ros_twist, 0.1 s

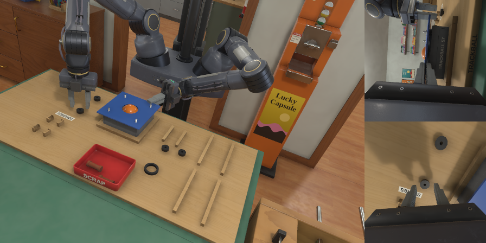R 537 -277 52, 0 0 -100, -24 97 0, 40. L 450 -47 74, 85 -52 0, 0 0 -100, 3. Base. Camera 1283 115 634, -81 -3 -59, -17 97 18

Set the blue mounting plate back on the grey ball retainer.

right_twist: {linear: {x: 0.000, y: 0.000, z: 0.000}, angular: {x: 0.00, y: 0.00, z: 0.00}}
right_gripper: {position: 0.040}
left_twist: {linear: {x: 0.000, y: 0.000, z: 0.000}, angular: {x: 0.01, y: 0.01, z: 0.03}}
left_gripper: {position: 0.023}
cmd_vel: {linear: {x: 0.000, y: 0.000}, angular: {z: 0.00}}
